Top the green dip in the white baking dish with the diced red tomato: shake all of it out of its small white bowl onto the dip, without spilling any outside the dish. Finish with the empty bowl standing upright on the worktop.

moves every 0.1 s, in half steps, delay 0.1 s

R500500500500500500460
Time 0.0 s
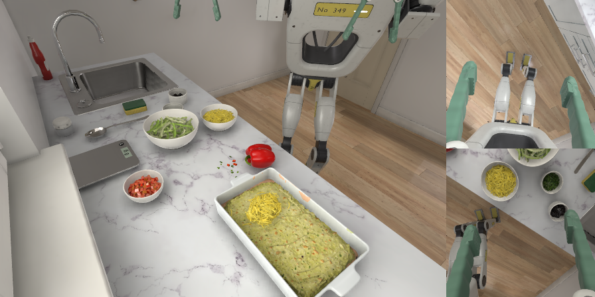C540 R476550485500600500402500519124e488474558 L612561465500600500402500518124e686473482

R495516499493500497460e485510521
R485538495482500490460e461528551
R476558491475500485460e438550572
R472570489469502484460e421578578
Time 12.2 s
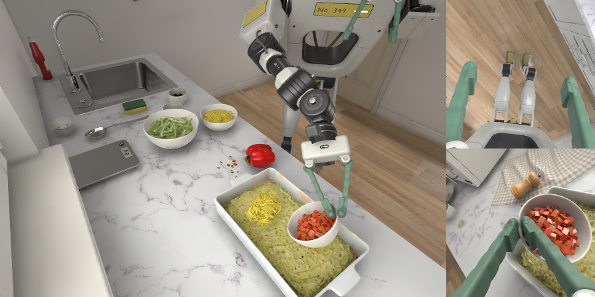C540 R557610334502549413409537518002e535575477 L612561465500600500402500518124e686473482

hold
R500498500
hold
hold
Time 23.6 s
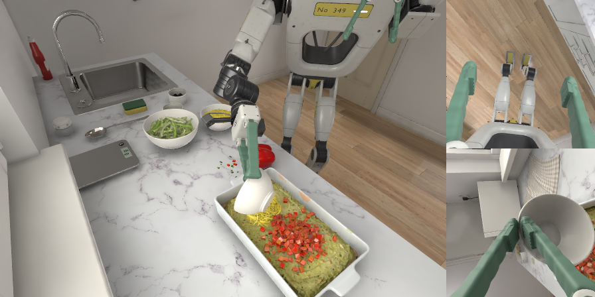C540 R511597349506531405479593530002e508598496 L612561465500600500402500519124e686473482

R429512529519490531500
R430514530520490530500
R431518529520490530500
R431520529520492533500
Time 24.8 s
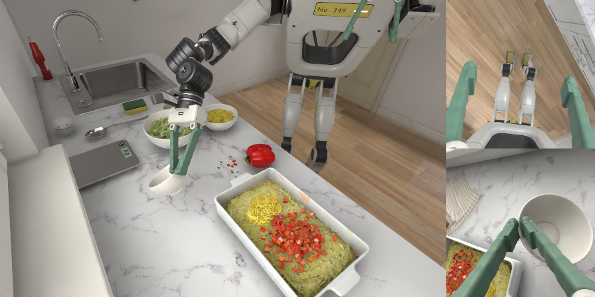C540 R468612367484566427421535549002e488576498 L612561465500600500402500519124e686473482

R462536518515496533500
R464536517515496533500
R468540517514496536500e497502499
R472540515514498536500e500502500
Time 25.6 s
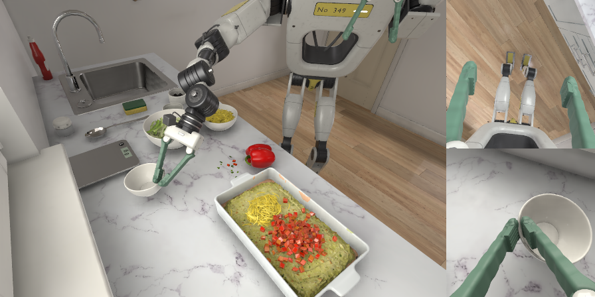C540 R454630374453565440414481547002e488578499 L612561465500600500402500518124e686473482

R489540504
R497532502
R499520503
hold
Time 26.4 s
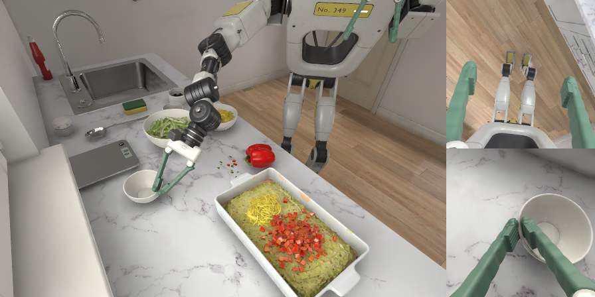C540 R451639374448562441415473546002e490581499 L612561465500600500402500518124e686473482

R500504500500500500500
hold
hold
R500500500
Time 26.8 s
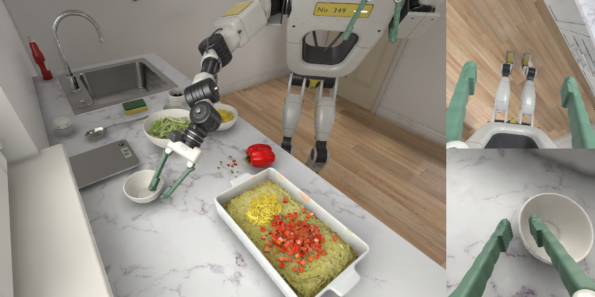C540 R451639374448562442416472546026e491581498 L612561465500600500402500519124e686473482

R502498503
R509488511
R517474518
R526458528
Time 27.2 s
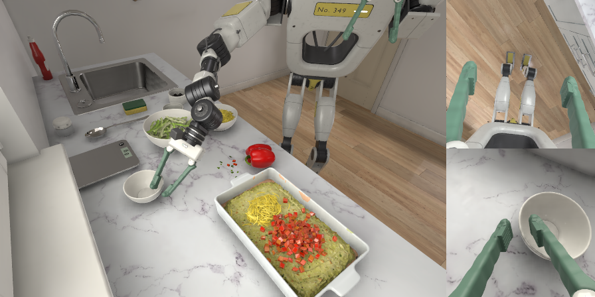C540 R453638376448562442416473546026e489582500 L612561465500600500402500518124e686473482

R534444538502500499540e465496531
R536432544502500499540e470494527
R536422541500500500540e477496521
R534416538500500500540e489496509
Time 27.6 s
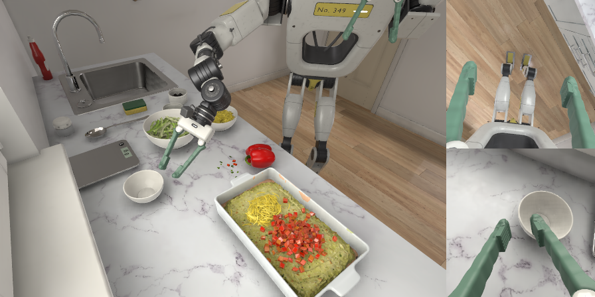C540 R460624384448562442415473546036e482582506 L612561465500600500402500518124e686473482

R531414533502500499540
R523420526502502499540
R516440519503502501540
R508468509501500502540
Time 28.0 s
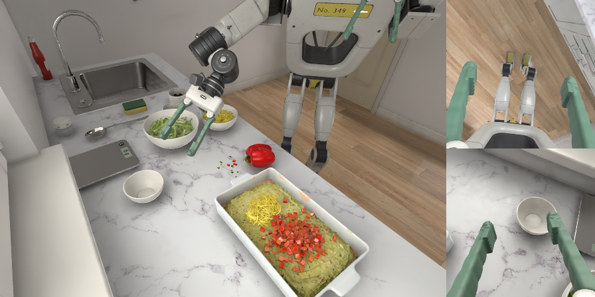C540 R466607391448562441415473546084e481581507 L612561465500600500402500519124e686473482

R501490502500500500533
hold
hold
hold
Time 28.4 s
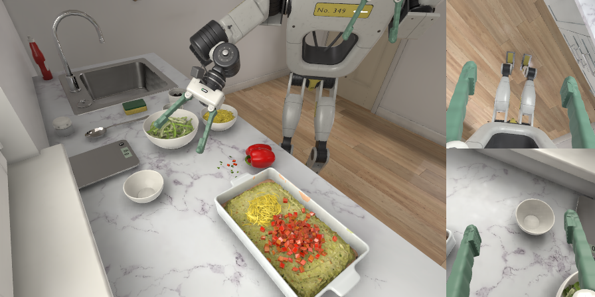C540 R466604392448562441416473546124e482581506 L612561465500600500402500518124e686473482

R502500499
hold
hold
hold
hold
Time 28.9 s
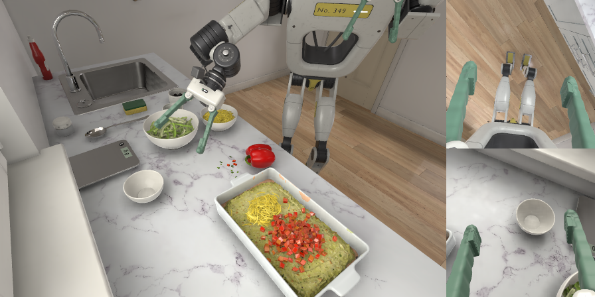C540 R467604392448562442416473546124e482581506 L612561465500600500402500518124e686473482

hold
hold
hold
hold
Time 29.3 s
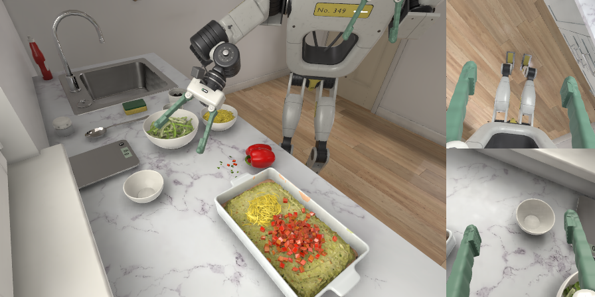C540 R467604392448562442416473546124e482581506 L612561465500600500402500518124e686473482

hold
hold
hold
hold
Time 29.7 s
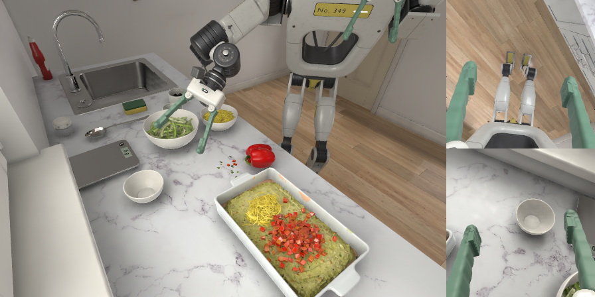C540 R467604392448562442416473546124e482581506 L612561465500600500402500518124e686473482

done
